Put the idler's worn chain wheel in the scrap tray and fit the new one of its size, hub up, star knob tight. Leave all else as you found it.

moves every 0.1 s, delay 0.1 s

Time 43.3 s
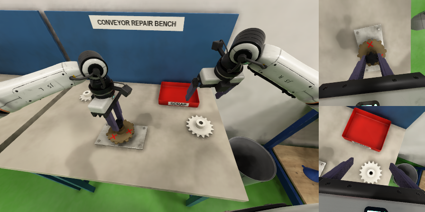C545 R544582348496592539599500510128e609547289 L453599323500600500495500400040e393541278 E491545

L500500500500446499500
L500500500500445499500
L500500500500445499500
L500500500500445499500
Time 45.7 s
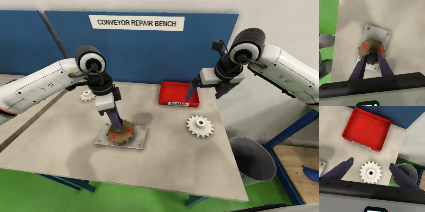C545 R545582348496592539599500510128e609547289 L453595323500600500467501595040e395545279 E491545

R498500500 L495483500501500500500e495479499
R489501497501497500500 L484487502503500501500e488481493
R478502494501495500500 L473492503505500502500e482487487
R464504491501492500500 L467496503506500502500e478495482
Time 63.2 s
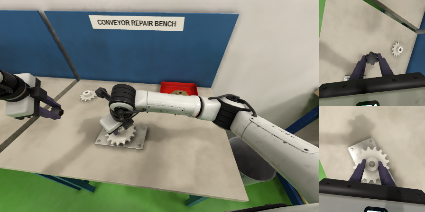C545 R452607323468591527565500576043e547559306 L390587330483591538471458586040e364536240 E491545

hold
hold
hold
hold
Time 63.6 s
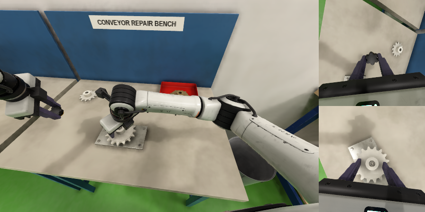C545 R453607323468591527565500576076e548559306 L390587330483591538471458586040e364536240 E491545

R500499501 L501500500
R502491501 L506500499499500500500
R504480500 L513500498498500499500
R510467501500501500500 L521500498496500498500
R518460502500503499500 L528500497495500498500
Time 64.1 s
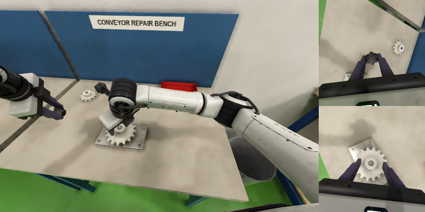C545 R454601323468591527565500576076e548557306 L394587330484592536471461587040e365536242 E491545

R532468505499506499500 L534500496494500498500
R545482506499510500500 L537501496493500497500
R553491507499513500500 L539501496492500496500
R555495507499513499500 L539501495493500497500
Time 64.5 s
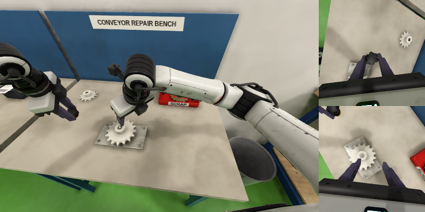C545 R470588326472591530574500568076e558552308 L409587328488596527469471590040e369537252 E491545

R555496508499513499500 L539500495493500497500
R555496507499514499500 L539500495493500497500e518498525
R555497507499514499500 L539500496493500497500e519497524
R555496507499513499500 L539501495493500497500e521498524
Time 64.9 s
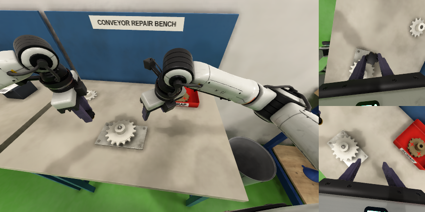C545 R494586329479591535586501551076e576552306 L427588326492598516468482593040e377537263 E491545

R555496507498513499500e543489485 L539501495493500496500
R555496507498513499500e541484483 L538501495493500496500
R554495507499513499500 L537502496493500497500
R554495507499513499500 L533505496494500497500
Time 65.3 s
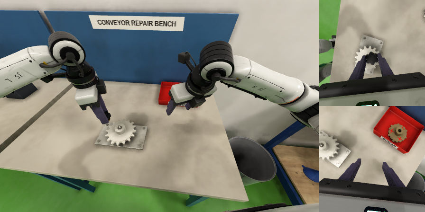C545 R519584332486592536594501533076e596548299 L444588324498600505467494594040e387536274 E491545

R553496507499513499500 L523510497496500498500
R550496506499512499500 L512515498
R539497504499510499500 L505515499500500499500
R528498504500507499500 L501512500
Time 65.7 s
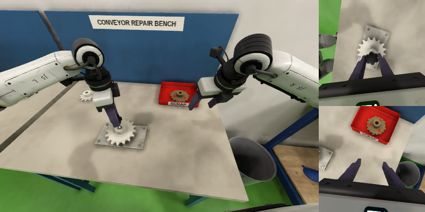C545 R541582335494593537599501515076e611545288 L453593323500600500467500594040e394539279 E491545

R515499502500504499500 L499507501
hold
hold
hold
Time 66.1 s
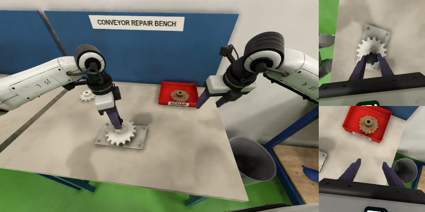C545 R547582335496593537600500510076e615544284 L453595323500600500467500594040e393540279 E491545

L500501500
L500503499499500500500
L500504499
L500505500
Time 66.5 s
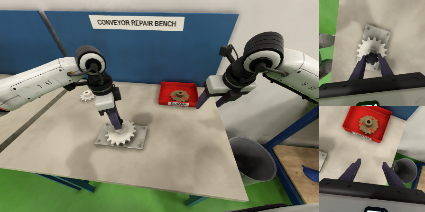C545 R547582335497593537600500510076e615544284 L453596323500600499467501594040e393541279 E491545

L500506500
L500506500
L499505500
L500505500
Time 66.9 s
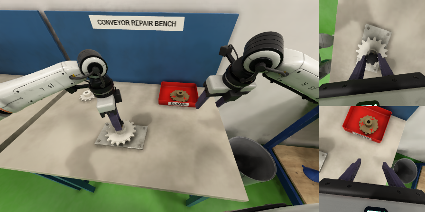C545 R547582335497593537600500510076e615544284 L453599323500600499467501594040e393542278 E491545

L500506500
hold
L500500500
hold
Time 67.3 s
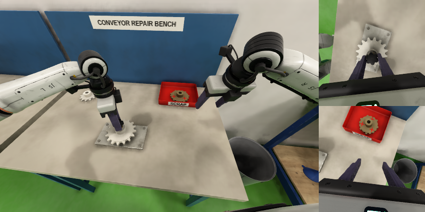C545 R547582336496593537600500510076e615544284 L453599323500600499467501594040e393542279 E491545

hold
hold
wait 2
L500501500500512500500
L500502500500525500500
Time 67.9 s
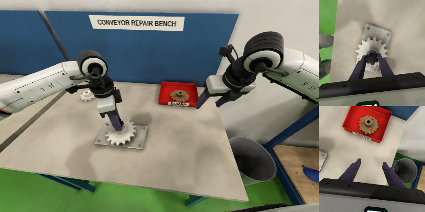C545 R547582335497593537600500510076e615544284 L453599323500600499467501594040e393542278 E491545

L500502500500538500500
L500502500500549500500
L500502500500554500500
L500502500500555500500
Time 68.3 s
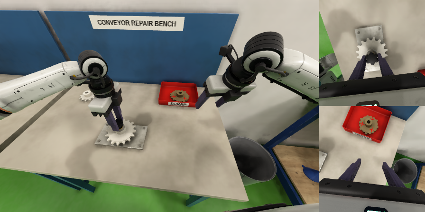C545 R547582336496593537600500510076e615544284 L453599323500600499521501598040e393541279 E491545

L500502499500555500500
L500502499500555500500
L500502499500555500500
L500502499500555500500
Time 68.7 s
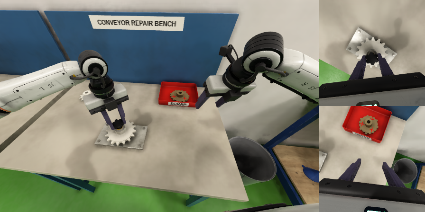C545 R547582335497593537600500510076e615544284 L453599323500600500587500550040e393541278 E491545

L500502499500555500500
L500502499500556500500
L500502499500556500500
L500502499500555500500
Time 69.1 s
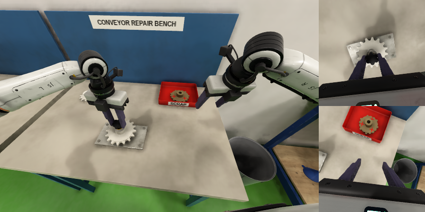C545 R547582335497593537600500510076e615544284 L453599323500600500595500468040e393540278 E491545

L499502499500555500500
L499502499500555500500
L499502499500555500500
L499502499500555501500
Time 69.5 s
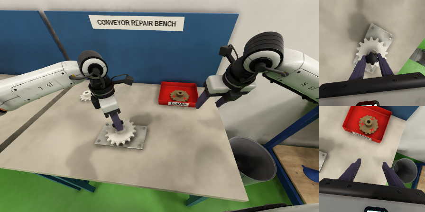C545 R547582335496593537600500510076e615544284 L453599323500600500540500408040e393539278 E491545

L499502500500555501500
L499502500500555500500
L499502500500555501500
L499502500500555501500
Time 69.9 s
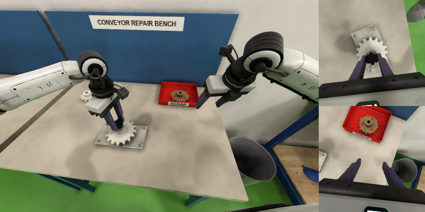C545 R547582336496593537600500510076e615544284 L453599323500600500458500409040e393539278 E491545

L499502500500555500500
L499502500500555501500
L499502500500555501500
L499502500500555501500
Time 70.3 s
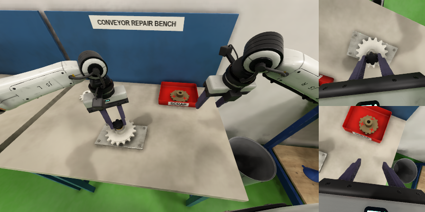C545 R547582336496593537600500510076e615544284 L453599323500600500405500470040e393538278 E491545

L500502500500555501500
L500502500500552501500
L500502500500539501500
L500502500500524501500
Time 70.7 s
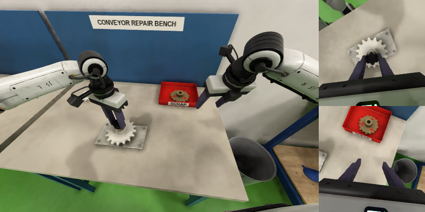C545 R547582336497593537600500510076e615544284 L453599323500600500413500549040e393537278 E491545

L500502500500512500500
hold
hold
L500500500
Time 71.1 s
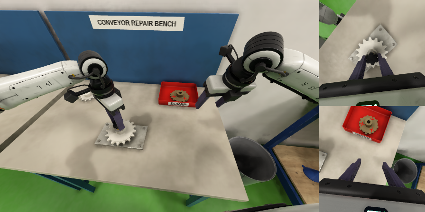C545 R547582336496593537600500510076e615544284 L453599323500600499426501568040e393537278 E491545

hold
hold
hold
L500500500500500500518
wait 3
L500500500500498500500
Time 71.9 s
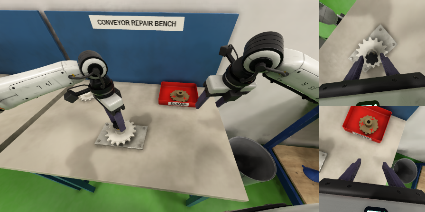C545 R547582336497593537600500510076e615544284 L453599323500600499426501568058e393537278 E491545

L500501500500481501500
L500502500500460501500
L500501500500449500500
L500500500500446500500
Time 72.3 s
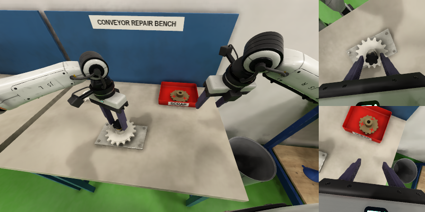C545 R547582335497593537600500510076e615544284 L453599323499600499406500533058e393538279 E491545

L500500500500445500500
L500500500500445500500
L500500500500446500500
L500500500501446500500
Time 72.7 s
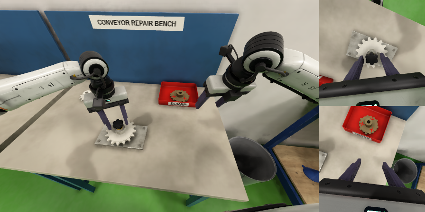C545 R547582335497593537600500510076e615544284 L452599323500600499413499452058e393539279 E491545

L500500500501446500500
L500500500500445500500
L500500500500445500500
L500500500500446500500
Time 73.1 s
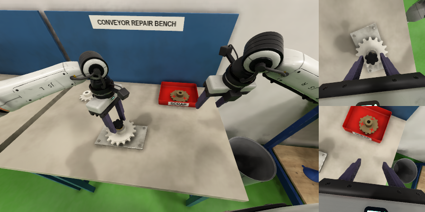C545 R547582335497593537600500510076e615544284 L453599323500600499478499403058e393540279 E491545

L500500500500446500500
L500500500501445500500
L500500500501445500500
L500500500500446500500e500500500
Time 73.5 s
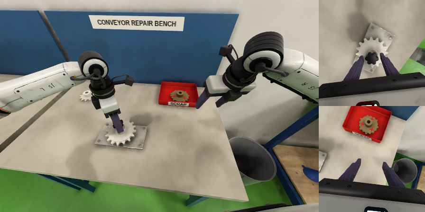C545 R547582335497593537600500510076e615544284 L453599323500600500557500418058e393541278 E491545

L500500500500446500500
L500500500500446500500
L500500500500446500500
L500500500501445500500
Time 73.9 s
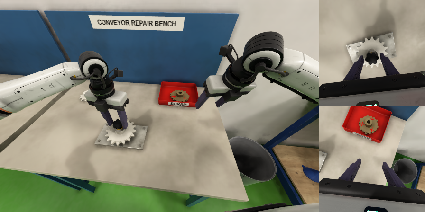C545 R547582335497593537600500510076e615544284 L453599323500600499599500487058e393541278 E491545

L500500500501445500500
L500500500500446500500
L500500500499446500500
L500500500500446500500
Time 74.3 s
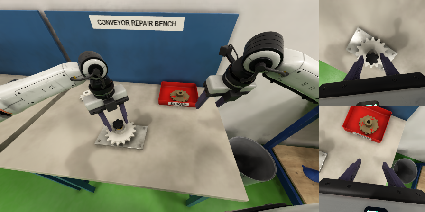C545 R547582336497593537600500510076e615544284 L453599323500600500576500565058e393543278 E491545

L500500500500455500500
L500500500500467500500
L500500500500481500500
hold
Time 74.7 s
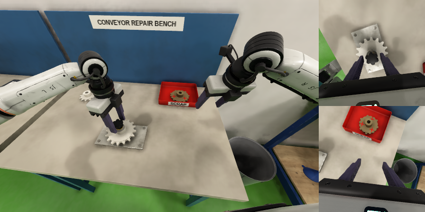C545 R547582335497593537600500510076e615544284 L453599323500600500525500597058e394544278 E491545

L500500500500499501500
L500500500500500501472
hold
hold
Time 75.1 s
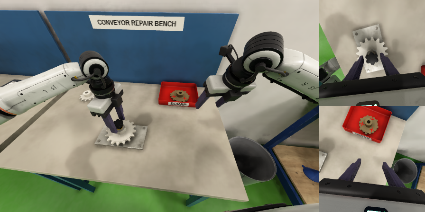C545 R547582335497593537600500510076e615544284 L453599323499600500522501598058e394544279 E491545

hold
hold
hold
L500500500500502499500
